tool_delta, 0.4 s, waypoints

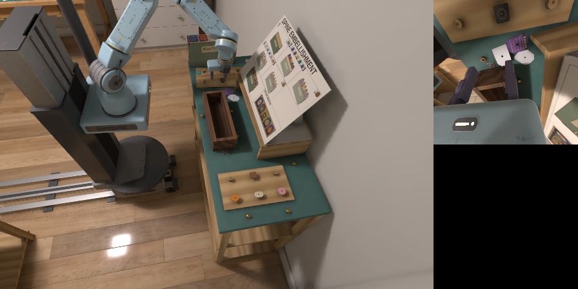R 63 763 898, 1 99 14, 99 -3 13, 52. Base. Camera 1670, 3 83 55, 100 -4 0

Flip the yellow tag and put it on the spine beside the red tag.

R476506558505499481500 B500500500
